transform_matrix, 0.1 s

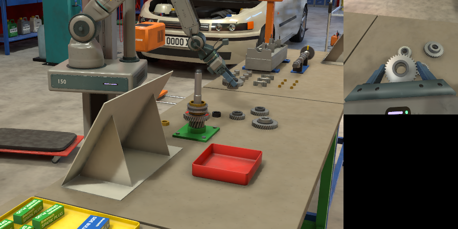R -8 607 931, -6 70 -71, 100 8 -1, 86. Base. Camera 2010 658 1420, -94 -14 -30, -15 99 1
matrix: -0.051 0.997 -0.058 -0.008 0.711 0.077 0.699 0.607 0.701 -0.006 -0.713 0.931; gripper: 0.086
base: 0.000 0.000 0.000

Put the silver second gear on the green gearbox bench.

matrix: -0.105 0.988 -0.114 -0.051 0.699 0.155 0.698 0.622 0.707 -0.007 -0.707 0.903; gripper: 0.073
